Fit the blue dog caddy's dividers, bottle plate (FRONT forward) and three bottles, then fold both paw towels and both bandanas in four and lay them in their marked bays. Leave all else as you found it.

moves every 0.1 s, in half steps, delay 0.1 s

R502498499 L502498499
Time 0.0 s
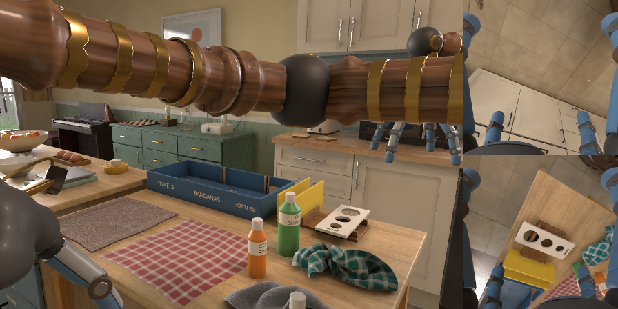C513 R624549476500600500418500442195t500390679i609500679m500609679r391500679e727491486 L450560308500600500582500558195t500610679i610500679m500390679r390500679e527504376

L502496499
L498492499499500502500
L490484499499500504500
L482474499500502508500e495500495
L476462498499502510500e494502492
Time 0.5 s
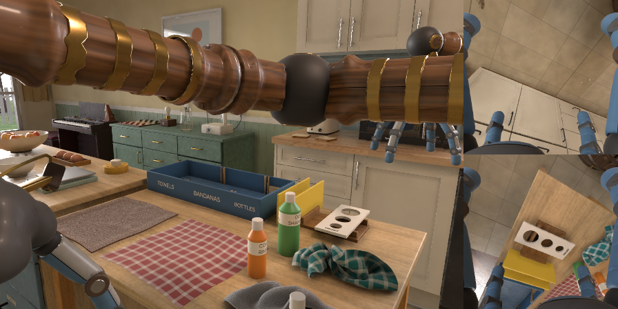C513 R624549476500600500418500442195t500390679i609500679m500609679r391500679e727490486 L448558308498600499582502558195t500610679i610500679m500390679r390500679e526503376

L469454498499502512500e494500492
L463444500498502516500e495496495
L456434503497504518500e494496492
L453422504497506520500e492494490
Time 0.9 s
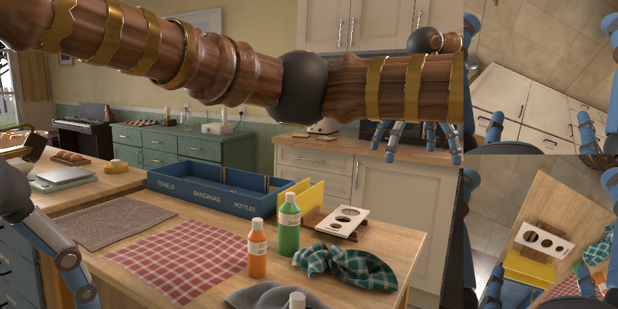C513 R623549476500600500418500442195t500390679i609500679m500609679r391500679e727491486 L440548308488599498582511556195t500610679i610500679m500390679r390500679e525502374

L450414508496506522500e492496490
L449408511496506524500e492496490
L448398515495508526500e488494491
L449390520495510526500e489490487
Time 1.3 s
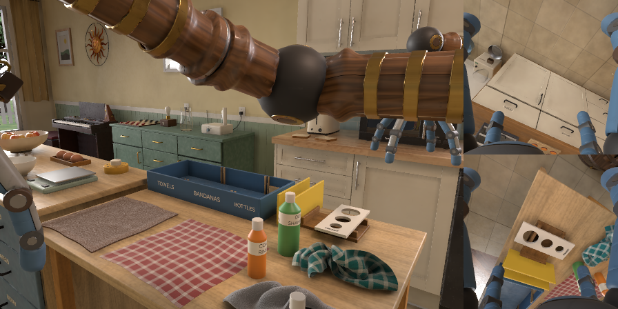C513 R623549476500600500418500442195t500390679i609500679m500609679r391500679e727490486 L427528311473596496582526551195t500610679i610500679m500390679r390500679e522500371

L454388525493512525500e491494487
L456382532493512527500e491492487
L461382539493514527500e490496485
L467384547491516525500e490492485
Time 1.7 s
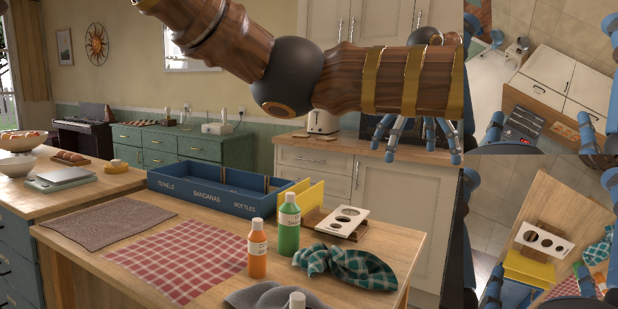C513 R623549476500600500418500442195t500390679i609500679m500609679r391500679e727490486 L417507316457590494580541544195t500610679i610500679m500390679r390500679e520498368

L471386554489516524500e490492485
L476390560488518524500e490492485
L483398566488518522500e491498485
L487406571487520519500e488494482
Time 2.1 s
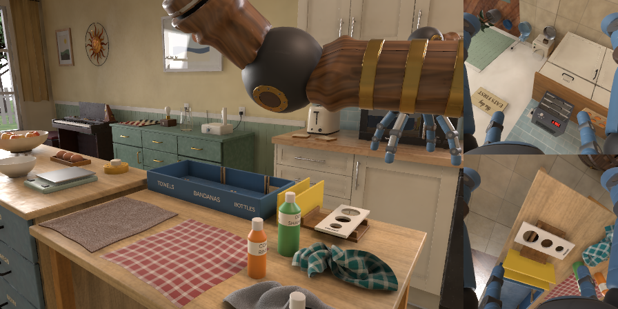C513 R623549476500600500418500442195t500390679i609500679m500609679r391500679e727491486 L409479329441580492576559528195t500610679i610500679m500390679r390500679e517496363

L493418575486520515500e493496486
L497432576486520513500e491494485
L498442578484520512500e491498485
L500456577483518510500e491500485
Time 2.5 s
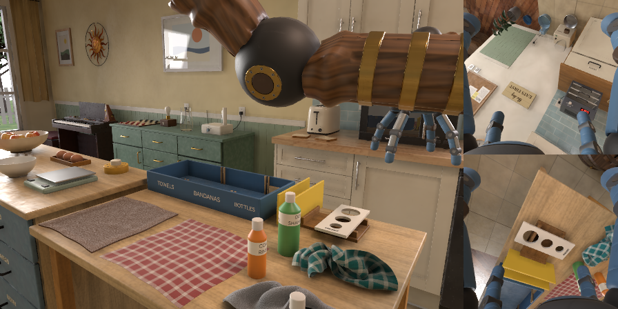C513 R624549476500600500418500442195t500390679i609500679m500609679r391500679e727491486 L406462346432573492572568510195t500610679i610500679m500390679r390500679e515494359

L503468575484518506500e492500483
L504480571484516504500e492500483
L505490567485516502500e493500486
L504502563485514500500e494498490
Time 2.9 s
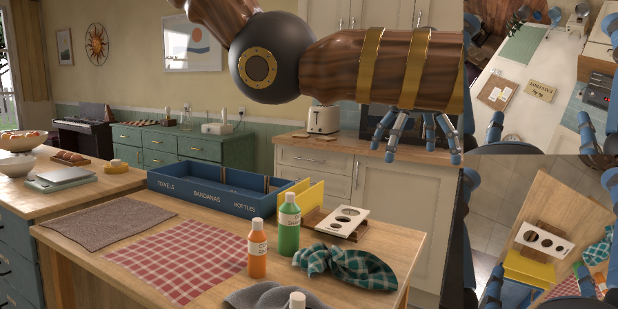C513 R624549476500600500418500442195t500390679i609500679m500609679r391500679e727491486 L406456362429569490570571492195t500610679i610500679m500390679r390500679e513493356

L504510557484512498500e495500486
L504518549485512496500e494500484
L504522540486510496500e493498488
L505524536487510494500e496498491
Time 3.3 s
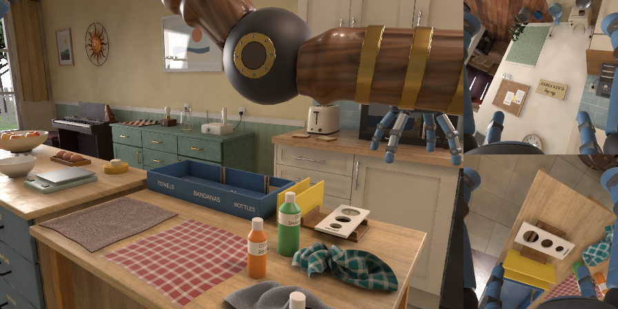C513 R624549476500600500418500442195t500390679i609500679m500609679r391500679e727491486 L406459373429569487570568479195t500610679i610500679m500390679r390500679e512493353

L503528530487508494500e498500493
L502526523489506495500e498498493
L504528518491504496500e496500493
L503524513493504496500e497498497
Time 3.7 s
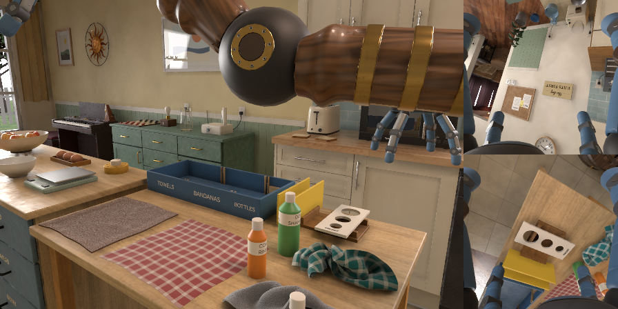C513 R624549476500600500418500442195t500390679i609500679m500609679r391500679e727491486 L406466381431571483571562468195t500610679i610500679m500390679r390500679e511493350

L504522509493504494500e500496500
L504518507493502494500e502494499
L503512505e501494498
L501508502498500499500e500496500
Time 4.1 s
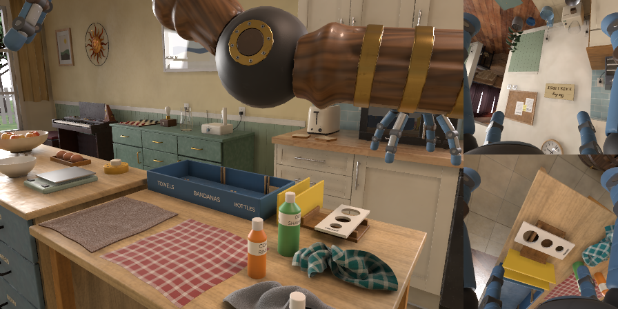C513 R624549476500600500418500442195t500390679i609500679m500609679r391500679e727491486 L406471383433572480573557463195t500610679i610500679m500390679r390500679e510493349

L502504499498502499500
hold
hold
L504498499
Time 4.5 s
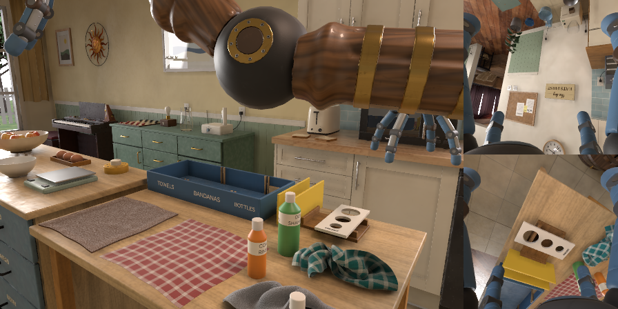C513 R624549476500600500418500442195t500390679i609500679m500609679r391500679e727491486 L406472383434572480573557462195t500610679i610500679m500390679r390500679e510494348

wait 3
L504496499
L507494498
hold
hold
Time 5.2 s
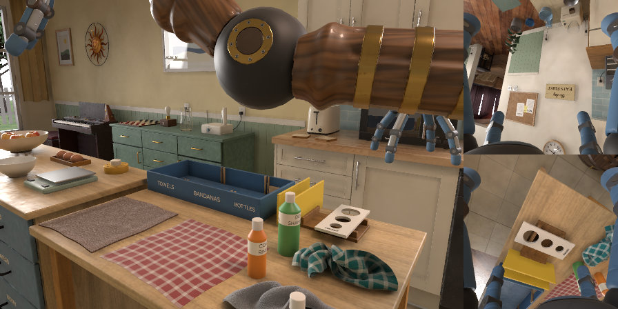C513 R624549476500600500418500442195t500390679i609500679m500609679r391500679e727491486 L407472383434572480573557462195t500610679i610500679m500390679r390500679e510494348

hold
L504496499
L506494502
L507488506501502502500
L508480510503506505500e499494496
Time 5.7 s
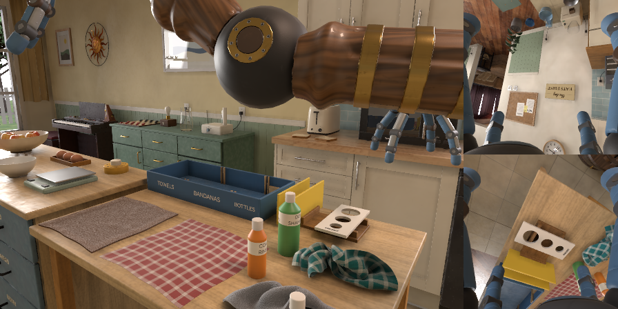C513 R623549476500600500418500442195t500390679i609500679m500609679r391500679e727491486 L407471384433572480573557462195t500610679i610500679m500390679r390500679e510494348

L510472515504510507500e494492484
L513466520504512509500e495494486
L518464527503514511500e495494486
L522464535503518511500e494496482
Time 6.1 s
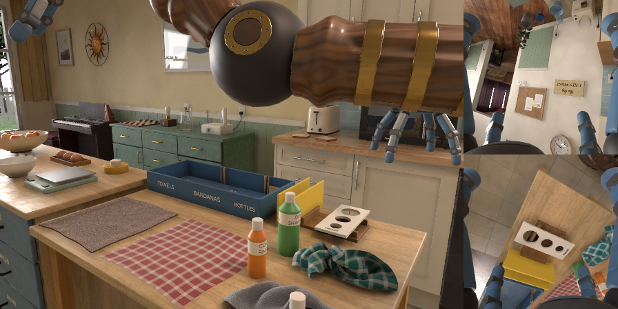C513 R624549476500600500418500442195t500390679i609500679m500609679r391500679e727490486 L409464389427567488565563457195t500610679i610500679m500390679r390500679e509493344

L528464543503522511500e493494480
L537464549503524511500e492492475
L545472555501526511500e493496473
L554482562502530509500e491496471
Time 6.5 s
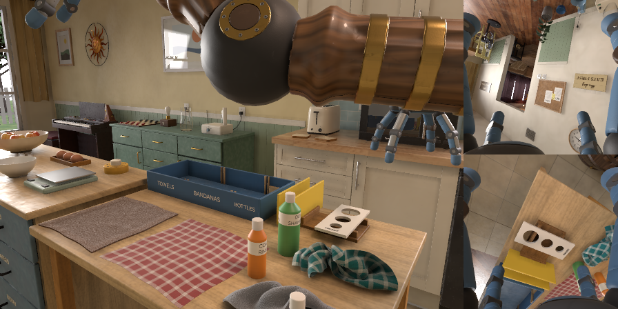C513 R624549476500600500418500442195t500390679i609500679m500609679r391500679e727491486 L416458401420561502551569448195t500610679i610500679m500390679r390500679e507492338

L563494566498532506500e492496467
L571512568495534503500e491492463
L579528568494536500500e491496463
L586548564491536496500e493498465
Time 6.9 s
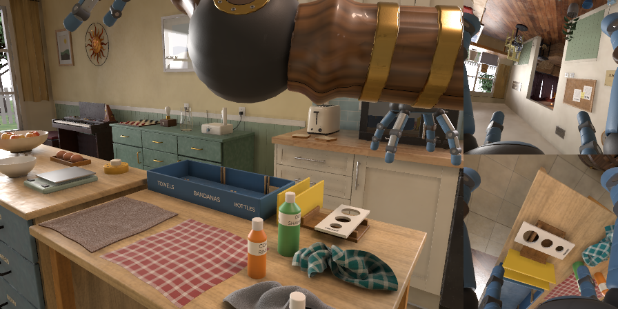C513 R624549476500600500418500442195t500390679i609500679m500609679r391500679e727491486 L430460417421558519534568435195t500610679i610500679m500390679r390500679e504491329

R502500499 L594566560488536491500e494496461
L598582551487536488500e494498461
L602598537483534485500e494500459
L603612525482532481500e495500464
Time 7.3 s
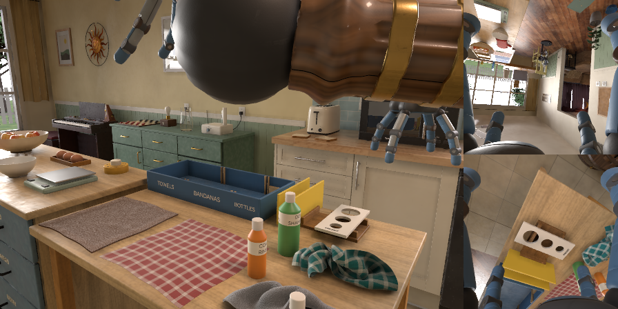C513 R624549476500600500418500442195t500390679i609500679m500609679r391500679e727491486 L451478428431565531520559422195t500610679i610500679m500390679r390500679e503490319

L605620511481530476500e496498460
L604624497480528474500e497500464
L604622484479524472500e498502468
L598618472479520472500e499502473
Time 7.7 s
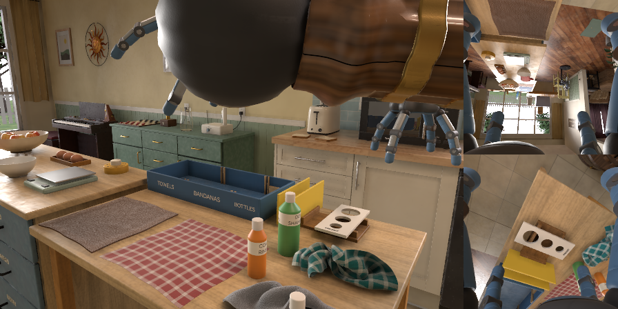C513 R624549476500600500418500442195t500390679i609500679m500609679r391500679e727491486 L474506429449580532512544411195t500610679i610500679m500390679r390500679e502490310

L592610464478516474500e499498471
L587600461480514474500e500500477
L580586457482512475500e500502477
L569574456483510477500e500504484
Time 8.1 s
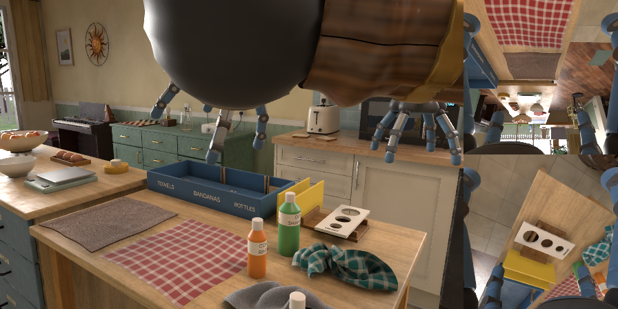C513 R624549476500600500418500442195t500390679i609500679m500609679r391500679e727491486 L494529420467591524508528405195t500610679i610500679m500390679r390500679e502490303

L558560461487506480500e501502490
L547544469490504485500e500502492
L533530476490504489500e500500494
L521516485494502492500e499502502
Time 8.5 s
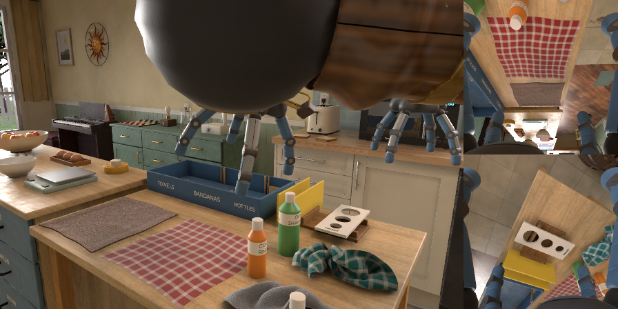C513 R624549476500600500418500442195t500390679i609500679m500609679r391500679e727491486 L504540413478596518507520402195t500610679i610500679m500390679r390500679e502490299

L510506492e500502508
hold
hold
hold
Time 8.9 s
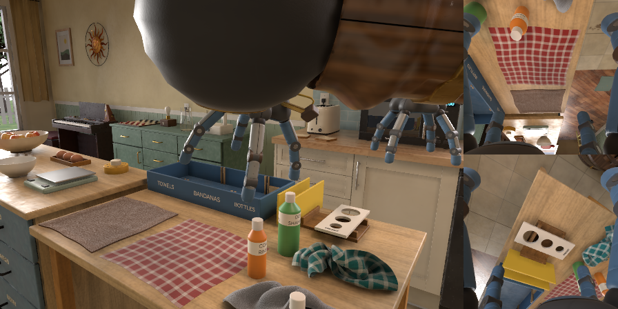C513 R624549476500600500418500442195t500390679i609500679m500609679r391500679e727491486 L505541412480597516508518402195t500610679i610500679m500390679r390500679e502490299

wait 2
B499502499
B498507498
B497514496
B496520494
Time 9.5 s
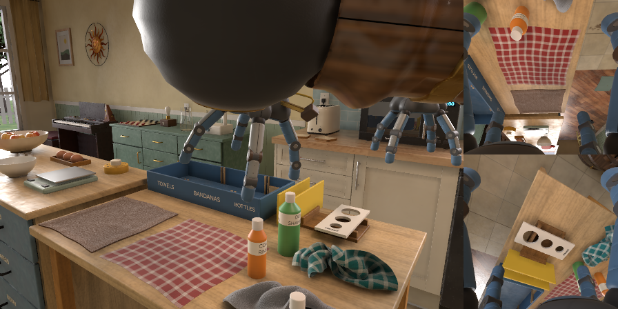C513 R623549475500600500418500443195t500390679i609500679m500609679r391500679e726491484 L505541412480597516507518402195t500610679i610500679m500390679r390500679e500490298

B495526493
B493531491
B492536489
B491541488
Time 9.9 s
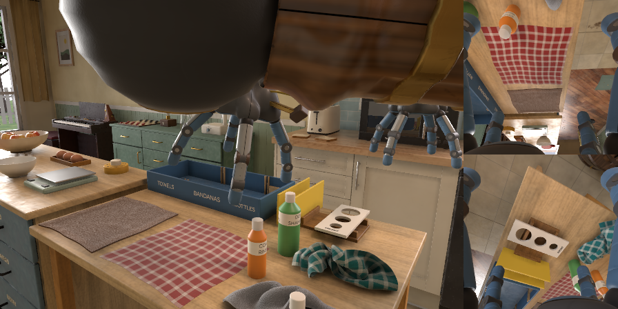C513 R618549467500600500417500445195t500390679i609500679m500609679r391500679e721491472 L498541407480597517505518402195t500610679i610500679m500390679r390500679e490490293

B491546487
B490551485
B489555484
B488558484
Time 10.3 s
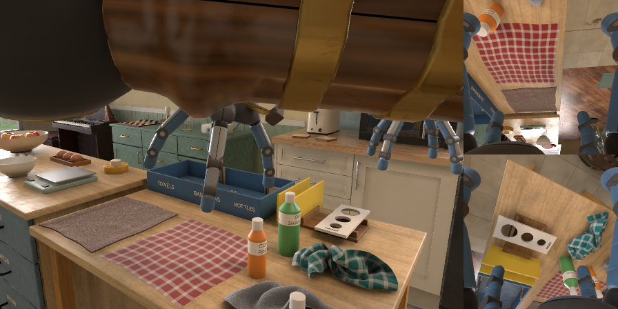C513 R610549454500600500414500448195t500390679i609500679m500609679r391500679e712491454 L487541399481597518501518402195t500610679i610500679m500390679r390500679e473490285

B487560483
B487563482
B487565481
B487567480
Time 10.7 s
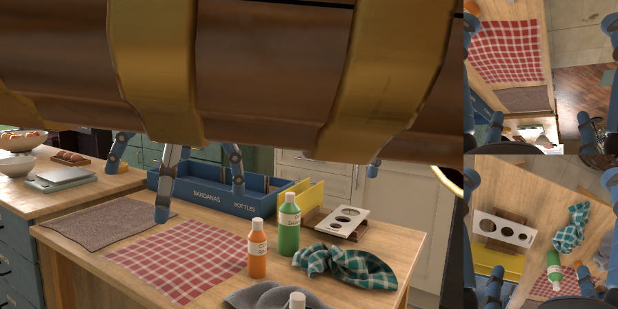C513 R598549437500600500412500453195t500390679i609500679m500609679r391500679e700491431 L472541389482597519495518402195t500610679i610500679m500390679r390500679e452490275

B486568480
B486568480
B486567481
B486566481
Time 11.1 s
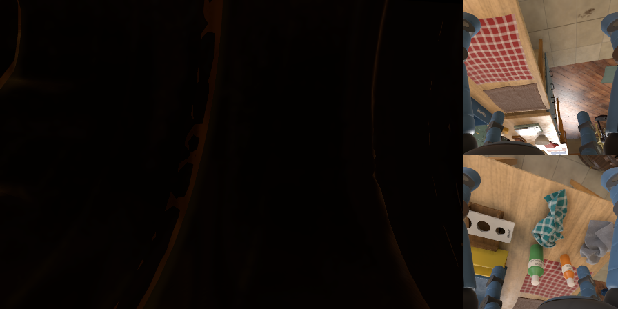C513 R584549420500600500409500458195t500390679i609500679m500609679r391500679e685491408 L455541379484597520489518402195t500610679i610500679m500390679r390500679e428490267

B486565481
B487564481
B488561482
B488558483
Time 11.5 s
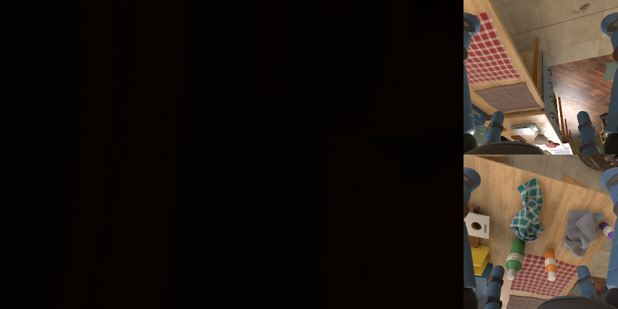C513 R569549404500600500407500464195t500390679i609500679m500609679r391500679e670491386 L439541370485597521484518403195t500610679i610500679m500390679r390500679e406490261

B489554485
B490551486
B490546486
B491542487
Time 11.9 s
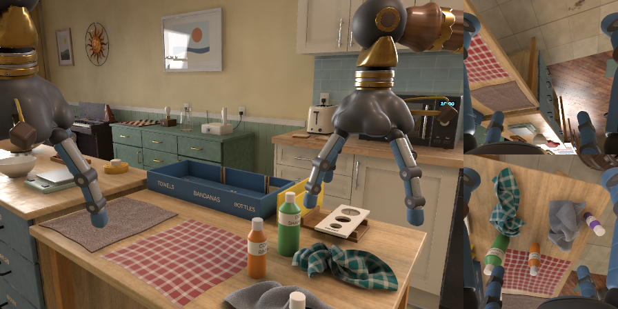C513 R558549393500600500405500468195t500390679i609500679m500609679r391500679e660491373 L426541365486597521480518404195t500610679i610500679m500390679r390500679e391490257

B492537489
B493531491
B494525493
B496520495
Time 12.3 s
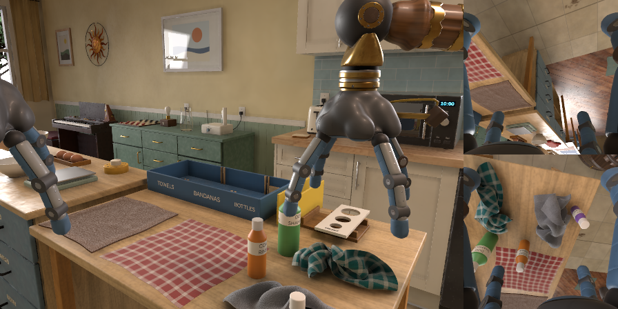C513 R548549383500600500404500471195t500390679i609500679m500609679r391500679e648491359 L415541360487597522476518405195t500610679i610500679m500390679r390500679e376490254

B497514496
B499508497
hold
hold
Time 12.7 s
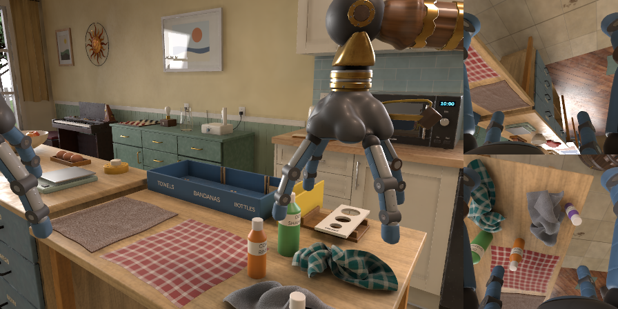C513 R545549381500600500404500472195t500390679i609500679m500609679r391500679e646491356 L412541359487597522475518405195t500610679i610500679m500390679r390500679e372490254

hold
hold
hold
hold
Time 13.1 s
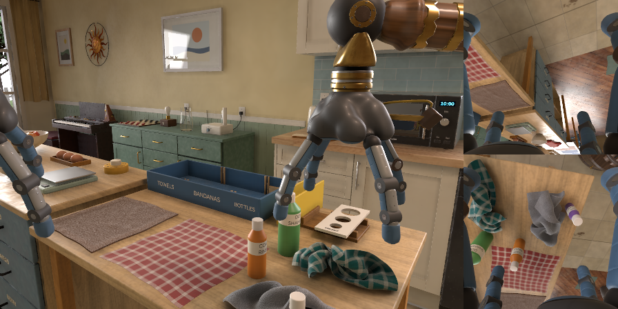C513 R545549381500600500404500472195t500390679i609500679m500609679r391500679e646491357 L412541360486597522475518405195t500610679i610500679m500390679r390500679e372490253

hold
hold
hold
B502502498
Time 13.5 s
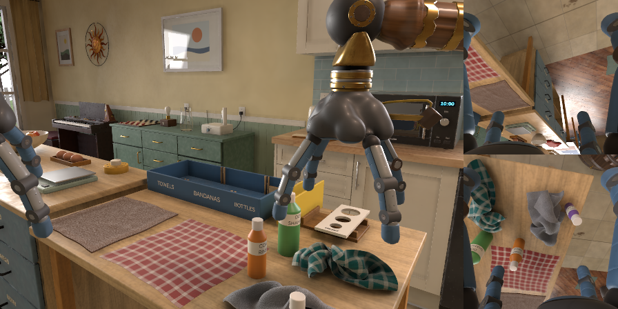C513 R545549381500600500404500472195t500390679i609500679m500609679r391500679e646491357 L412541360487597522475518405195t500610679i610500679m500390679r390500679e372490253

B506507495
B511514491
B516520486
B521526482
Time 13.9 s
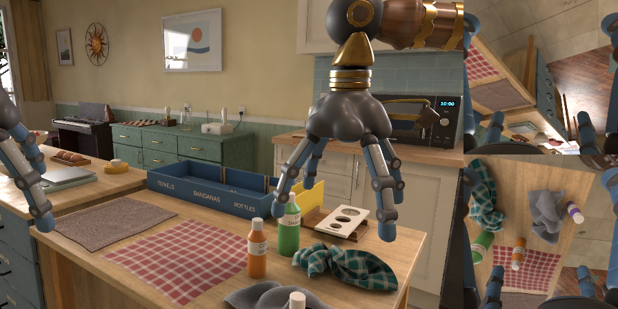C513 R544549383500600500403500475195t500390679i609500679m500609679r391500679e643491356 L410541366487597522472518406195t500610679i610500679m500390679r390500679e367490261

B526532479
B530536475
B533540472
B536544469
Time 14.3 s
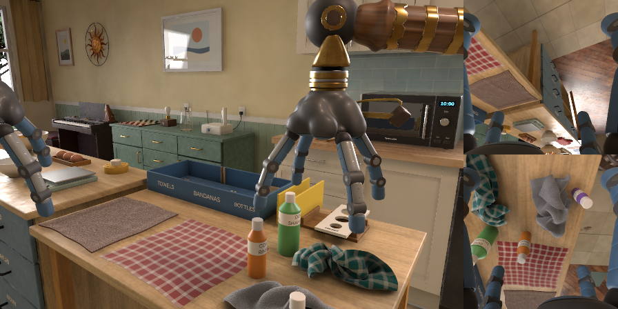C513 R537549391500600500402500482195t500390679i609500679m500609679r391500679e635491357 L402541384489597523466518408195t500610679i610500679m500390679r390500679e352490282

B539547467
B542549465
B544551463
B545553462
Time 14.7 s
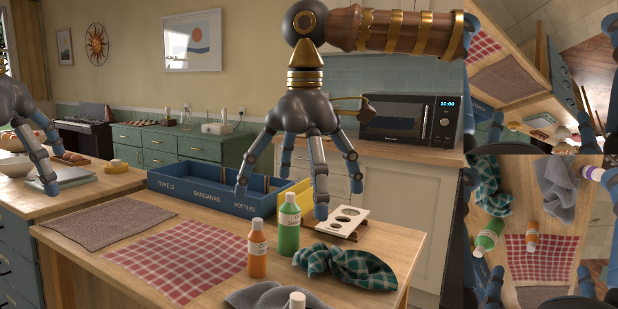C513 R530549403500600500400500493195t500390679i609500679m500609679r391500679e623491358 L395541409491597524456518412195t500610679i610500679m500390679r390500679e334490314

B545554462
B545554462
B544553462
B543551463
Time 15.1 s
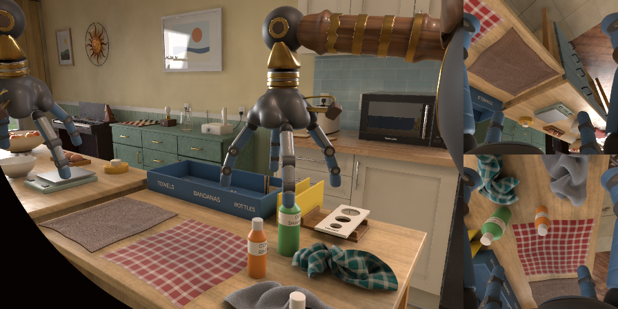C513 R523549416500600500400500504195t500390679i609500679m500609679r391500679e611491361 L390541439494597525446518418195t500610679i610500679m500390679r390500679e318490351

B542549465
B539547467
B536543470
B533539472
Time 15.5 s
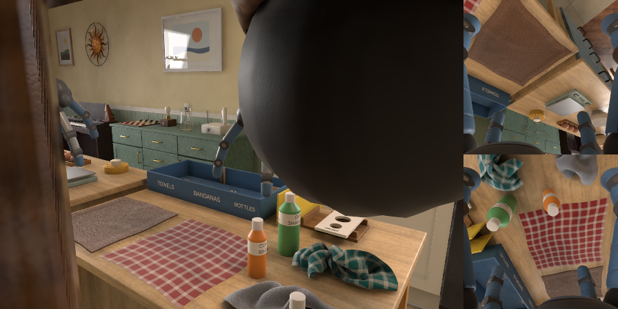C513 R519549428500600500401500514195t500390679i609500679m500609679r391500679e603491364 L389541462497597525439518423195t500610679i610500679m500390679r390500679e310490377

B529535475
B524530479
B520525483
B515519487
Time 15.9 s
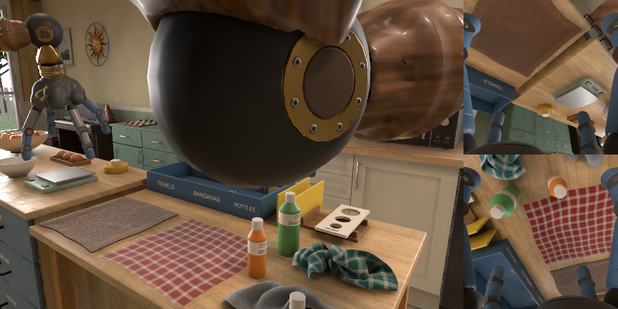C513 R517549437500600500402500521195t500390679i609500679m500609679r391500679e595491367 L389541480498597525433518428195t500610679i610500679m500390679r390500679e305490403

B510513491
B505507495
hold
hold
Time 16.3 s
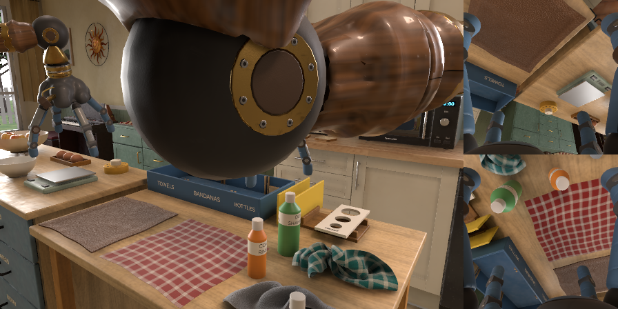C513 R516549440500600500403500523195t500390679i609500679m500609679r391500679e592491368 L389541486499597526432518429195t500610679i610500679m500390679r390500679e303490413

hold
hold
hold
hold
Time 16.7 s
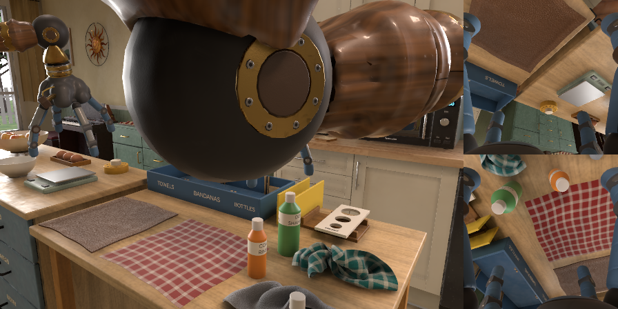C513 R516549439500600500403500523195t500390679i609500679m500609679r391500679e592491368 L390541486499597526432518429195t500610679i610500679m500390679r390500679e303490413

hold
hold
hold
B502504497
B505512493
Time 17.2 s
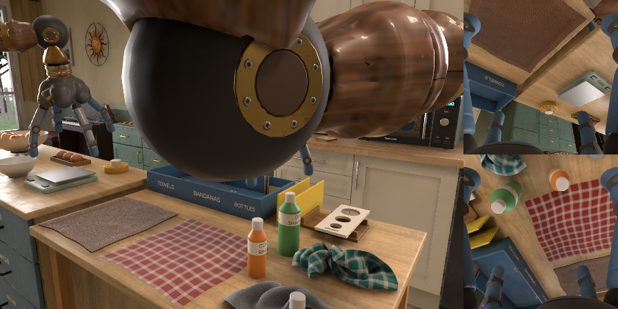C513 R516549439500600500403500523195t500390679i609500679m500609679r391500679e592491369 L390541486499597526432518429195t500610679i610500679m500390679r390500679e303490414

B508521488
B512529483
B516536478
B519543474
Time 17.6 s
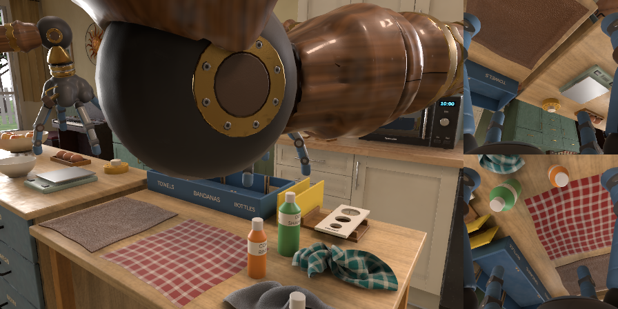C513 R514549442500600500404500527195t500390679i609500679m500609679r391500679e584491368 L389541494500597526429518432195t500610679i610500679m500390679r390500679e298490428

B521548471
B523553468
B525557465
B527560463
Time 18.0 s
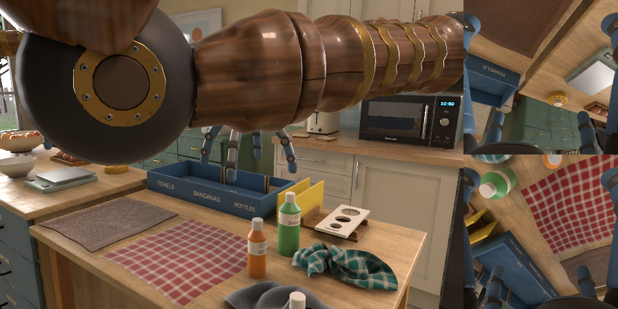C513 R508549448500600500406500535195t500390679i609500679m500609679r391500679e574491369 L388541510502597526424518438195t500610679i610500679m500390679r390500679e293490448

B528562462
B528563462
B528562462
B527560463
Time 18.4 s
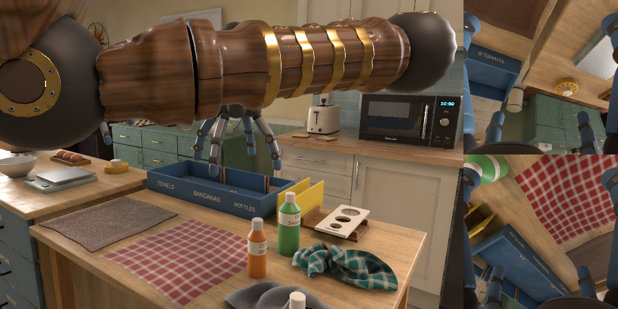C513 R501549458500600500411500545195t500390679i609500679m500609679r391500679e558491371 L389541533505597525417518447195t500610679i610500679m500390679r390500679e288490482

B526558465
B524555467
B522550470
B519544473
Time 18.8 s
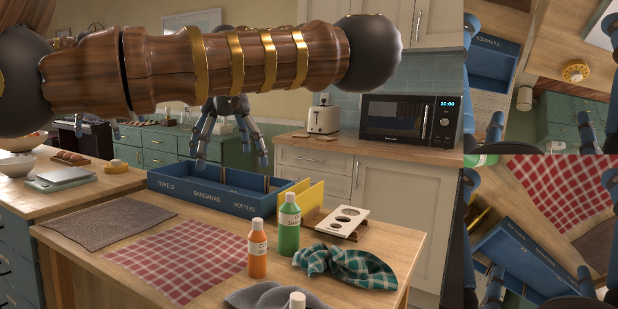C513 R495549468500600500417500556195t500390679i609500679m500609679r391500679e540491375 L393541556508597524411518458195t500610679i610500679m500390679r390500679e287490521

B516537477
B513530481
B510522486
B506514491
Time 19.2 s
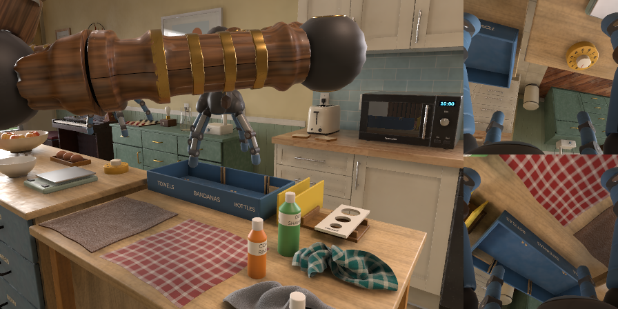C513 R493549474500600500421500561195t500390679i609500679m500609679r391500679e533491378 L397541569510597524409518464195t500610679i610500679m500390679r390500679e288490539

B503506497
hold
hold
hold
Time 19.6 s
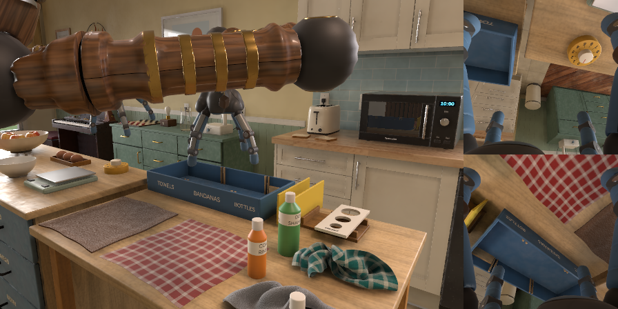C513 R493549475500600500421500562195t500390679i609500679m500609679r391500679e532491379 L397541570510597524408518465195t500610679i610500679m500390679r390500679e288490541

hold
hold
R502500501t500505500i495500500m500495500r505500500
R506500500500502500500t500510500i490500500m500490500r510500500
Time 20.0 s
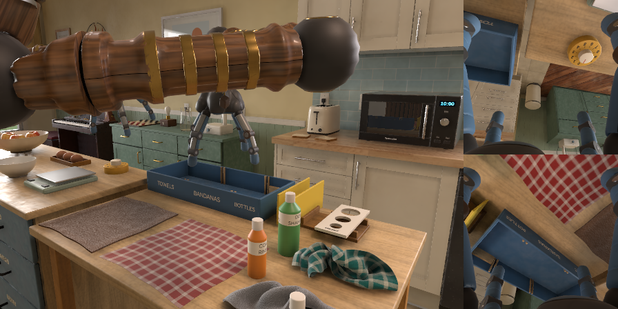C513 R493549475500600500421500562195t500391679i609500679m500609679r391500679e532491379 L397541571510597524408518465195t500610679i610500679m500390679r390500679e288490541

R510500501500506500500t500511500i489500500m500489500r511500500
R515500504500508500500t500509500i489500500m500489500r511500500
R521500508500510500500t500507500i489500500m500489500r511500500
R522500510500512500500t500505500i489500500m500489500r511500500
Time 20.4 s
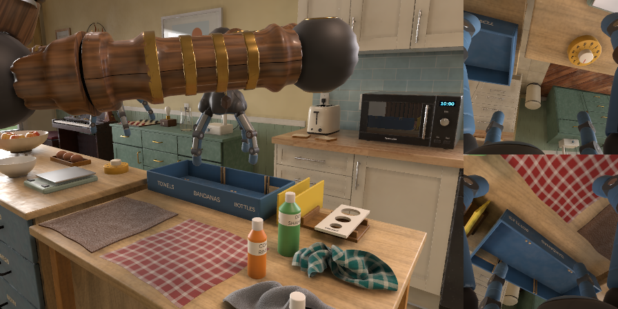C513 R495549476500600500424500565175t500402679i597500679m500597679r403500679e532491379 L397541570510597524408518465195t500610679i610500679m500390679r390500679e288490541

R522500510500512500500t500506500i489500500m500489500r511500500
R524502511502510499500t500506500i489500500m500489500r511500500
R524502511502510499500t500507500i489500500m500489500r511500500
R525500509500512500500t500508500i489500500m500489500r511500500
